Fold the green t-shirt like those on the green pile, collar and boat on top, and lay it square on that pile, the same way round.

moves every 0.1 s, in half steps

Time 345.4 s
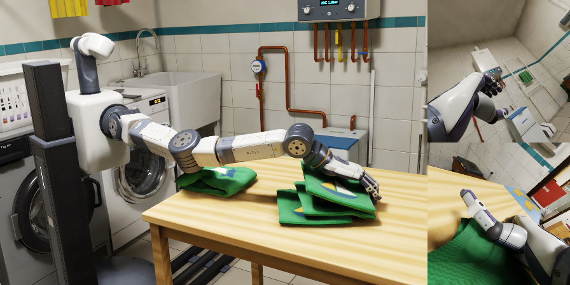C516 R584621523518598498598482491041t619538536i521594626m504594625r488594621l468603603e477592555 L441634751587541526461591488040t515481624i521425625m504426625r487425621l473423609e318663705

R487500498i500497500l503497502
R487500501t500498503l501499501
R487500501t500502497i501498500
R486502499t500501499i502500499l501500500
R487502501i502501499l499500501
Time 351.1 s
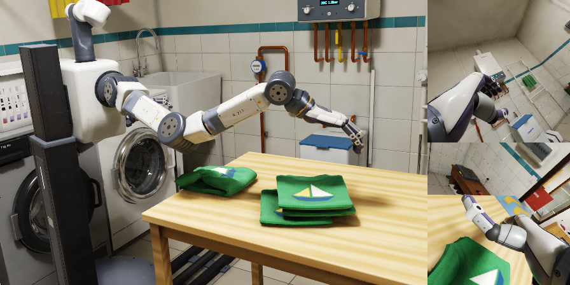C516 R573587524519598498598481490040t616539544i521593625m504594625r488594621l471600604e472576554 L440604751587541526461591488040t515481624i521425625m504426625r487425621l473423609e319634705

R500500500
hold
hold
hold
hold
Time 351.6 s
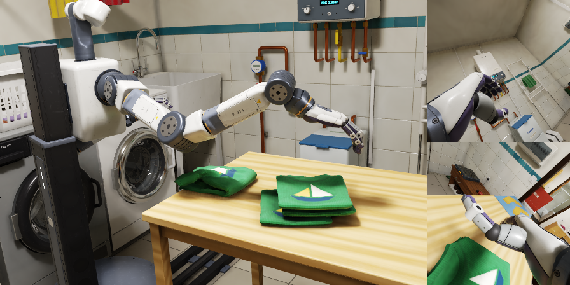C516 R573587524519598498598481490040t616539544i521593625m504594625r488594621l471600604e472576554 L440604751587541526461591488040t515481624i521425625m504426625r487425621l473423609e318633705

R500500500 L500496500
Re499496501 L500490500e500490500
Re496492501 L500482500e500482500
R500500500e496488501 L500476500e499472501
Re494488503 L500470500e499468501
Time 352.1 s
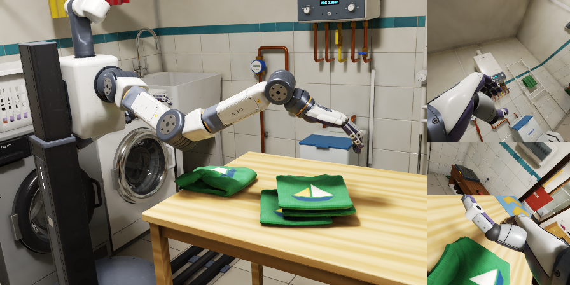C516 R573587524519598498598481490040t616539544i521593625m504594625r488594621l471600604e471575554 L440600751587541526461591488040t515481624i521425625m504426625r487425621l473423609e319630705

R500502500e494484503 L500464500e499464501
Re493482504 L500460500e499460501
Re493480504 L500458500e500456500
Re493478504 L500456500e500454500
Re493476504 L500458500e499456501
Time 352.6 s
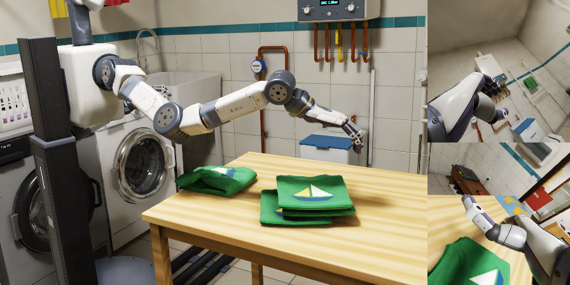C516 R573587524519598498598481490040t616539544i521593625m504594625r488594621l471600604e469570555 L440589751587541526461591488040t515481624i521425625m504426625r487425621l473423609e319620705

Re494476505 L500458500e499456501
R500500500e494478505 L500460500e500460500
Re496480504 L500464500e500464500
Re497482503 L500470500e500470500
Re497486503 L500476500e500476500
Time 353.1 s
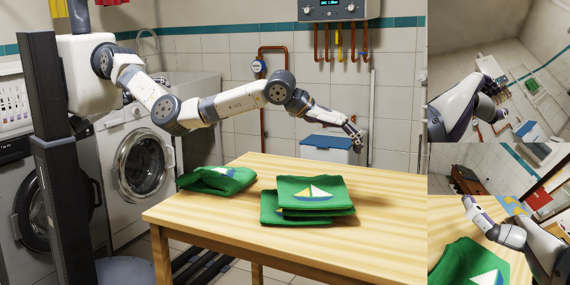C516 R573587524518598498598481490040t616539544i521593625m504594625r488594621l471600604e468565556 L440580751587541526461591488040t515481624i521425625m504426625r487425621l473423609e318610705

R500498500 L500484500e500484500
L500490500e500490500
hold
hold
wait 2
Ri500491500m500492500r500491500l501505498
